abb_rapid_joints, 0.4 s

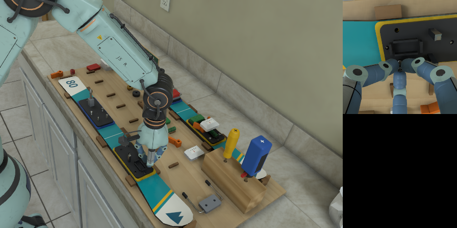R joints 33 19 110 6 45 -92, 369 -245 62, 0 0 -100, 58 82 0, 5, tips 0 -10 146, 9 5 147, -9 5 147. Torso joints 279. Base. Camera -33 -741 750, 53 58 -62, 80 -59 13
MoveAbsJ [33.2,18.8,110.2,6.3,44.6,-92.2], vmax, fine, tool0;
g_MoveTo 5.2;
Set_thumb [0.0,-10.3,146.3];
Set_index [9.2,5.4,146.6];
Set_middle [-9.4,5.4,146.7];
Set_torso [278.8];
Set_base [0.0,0.0,0.0];

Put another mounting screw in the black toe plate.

MoveAbsJ [33.2,19.5,110.5,6.4,43.6,-92.3], vmax, fine, tool0;
g_MoveTo 0.0;
Set_thumb [0.0,-6.3,144.3];
Set_index [4.1,2.4,143.9];
Set_middle [-5.0,2.5,144.1];
Set_base [-0.1,0.0,0.0];
